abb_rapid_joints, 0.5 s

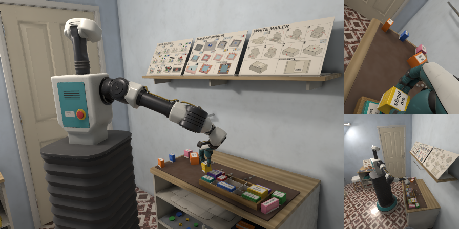R joints -22 70 94 105 -40 -64, 349 -472 134, 10 1 -100, 71 70 7, 32, tips 15 23 124, 23 69 125, 7 70 125, -10 42 58, -22 41 53. Torso joints 460. Base. Camera -925 -728 699, 92 32 -21, 32 -95 -6
MoveAbsJ [-22.0,70.1,93.8,105.4,-40.1,-64.1], vmax, fine, tool0;
g_MoveTo 31.7;
Set_thumb [15.2,22.8,124.4];
Set_index [23.4,69.3,125.1];
Set_middle [6.7,69.7,125.2];
Set_ring [-10.3,41.8,58.0];
Set_little [-21.6,40.7,52.8];
Set_torso [460.1];
Set_base [0.0,0.0,0.0];

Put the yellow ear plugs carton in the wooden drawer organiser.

MoveAbsJ [-18.4,70.1,74.7,122.6,-59.4,-98.6], vmax, fine, tool0;
g_MoveTo 17.1;
Set_thumb [15.1,29.1,123.4];
Set_index [23.0,66.0,124.4];
Set_middle [6.5,66.7,124.4];
Set_ring [-10.5,42.0,57.7];
Set_little [-21.1,40.7,52.9];
Set_base [0.0,-0.1,0.0];
